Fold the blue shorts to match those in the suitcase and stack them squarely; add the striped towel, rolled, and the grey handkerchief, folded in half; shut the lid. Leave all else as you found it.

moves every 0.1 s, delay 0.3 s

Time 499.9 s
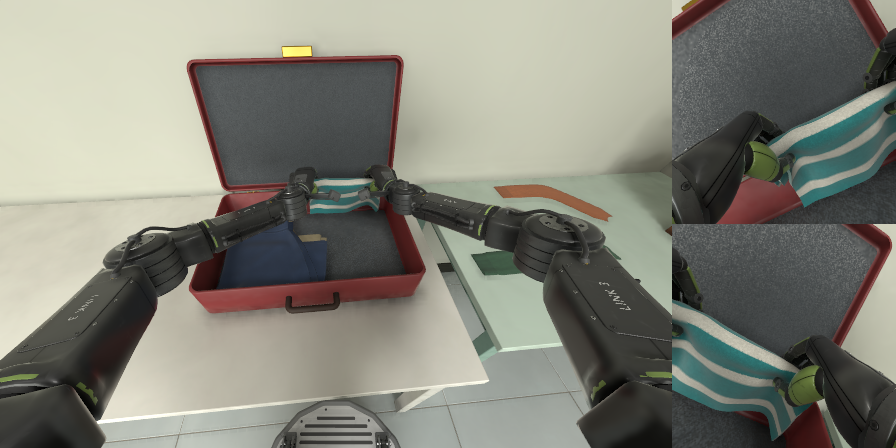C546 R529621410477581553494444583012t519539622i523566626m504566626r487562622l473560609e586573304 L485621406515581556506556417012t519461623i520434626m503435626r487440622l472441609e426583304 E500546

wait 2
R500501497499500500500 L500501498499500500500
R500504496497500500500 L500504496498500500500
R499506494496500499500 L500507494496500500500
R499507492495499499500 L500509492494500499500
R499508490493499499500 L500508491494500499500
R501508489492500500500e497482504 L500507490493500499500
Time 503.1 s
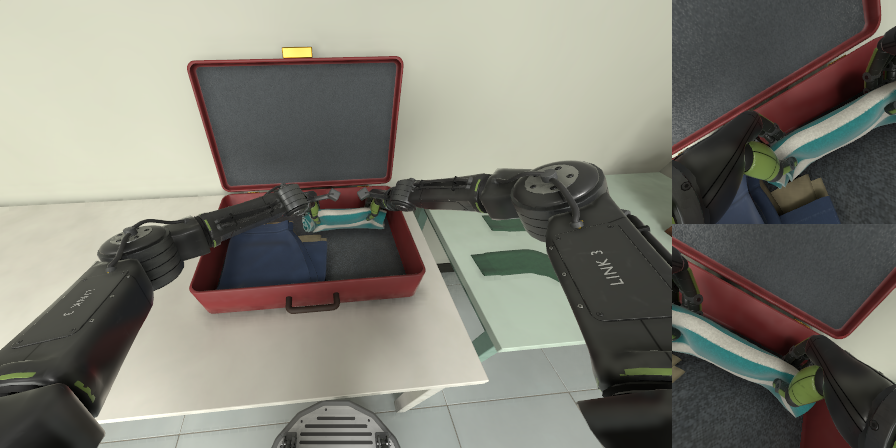C546 R531639393481598505493493600012t517538623i520565626m504564625r487561622l472559609e576556310 L486639390518598508507507400015t518467625i521437627m504438626r487443622l473443609e428580306 E500546

R499505506 L499504507t498486496i499510497
R499505507 L499505507
R500505507502500500500t502530485 L499505508502499500500t498484495i499511497m501505498
R500505507506500500500 L499504508506499500500
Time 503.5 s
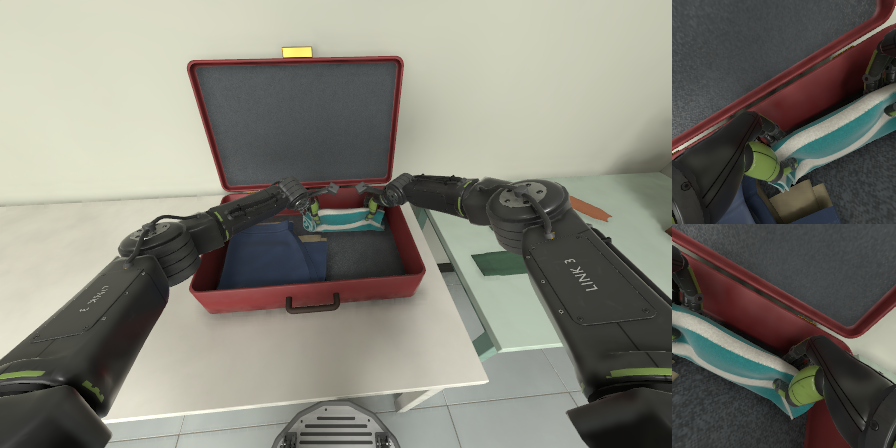C546 R530642396481598498493501600012t517537623i520565625m504564625r488560622l472559609e572563310 L485642393519598501507500400015t518468625i521437626m504438626r487444622l473444609e433580307 E500546

R500503506508501500500 L499503506509500501500t498484495
R499501502506500500500 L499501502
L499500500502500500500m500505498
Le501498501
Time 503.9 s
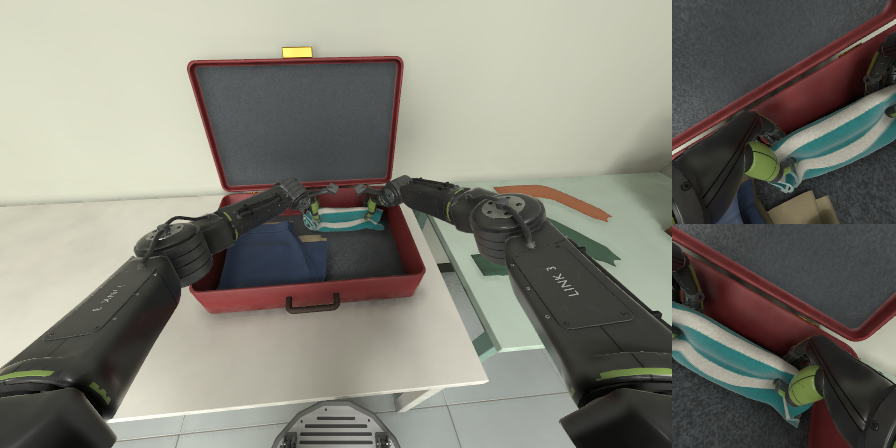C546 R530645401481598503493495600012t518538623i520565626m504564625r488560622l472559609e568569310 L485645398519598506508505400015t518467625i521437626m504438626r487444622l473444609e437582307 E500546

L500499499t498485496
hold
hold
L500499499501500500500t498486496i500510497
